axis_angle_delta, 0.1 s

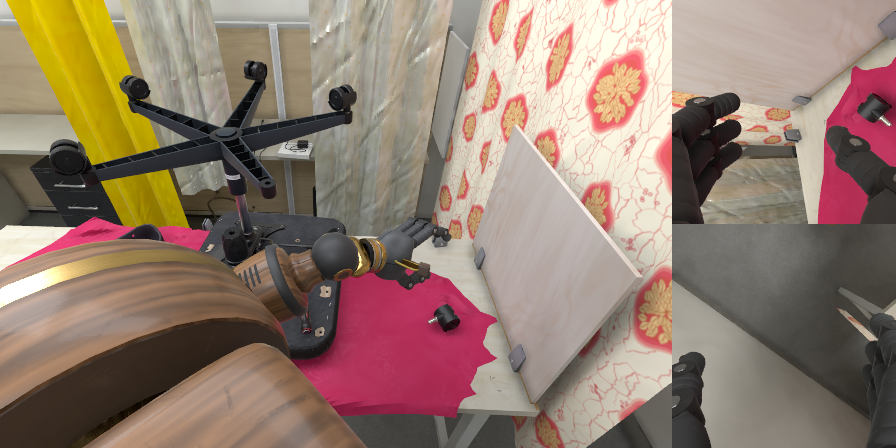R 434 -371 549, 0 0 -100, 0 100 0, 126, tips 0 -75 145, 23 74 147, 0 74 147, -23 74 147. L 574 299 322, 88 -22 -41, -45 -20 -87, 69, tips 0 44 145, 23 -42 146, 0 -42 146, -23 -42 146. Camera 107 63 814, 51 56 -65, 74 -67 0

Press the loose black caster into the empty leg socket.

right position: 0.0 0.0 0.0
left position: 1.0 0.5 -3.2; rotation: -0.62 0.62 0.49 13.2; gripper: 6.9; thumb: 0.0 0.0 0.0; index: 0.0 0.0 0.0; middle: 0.0 0.0 0.0; ring: 0.0 0.0 0.0
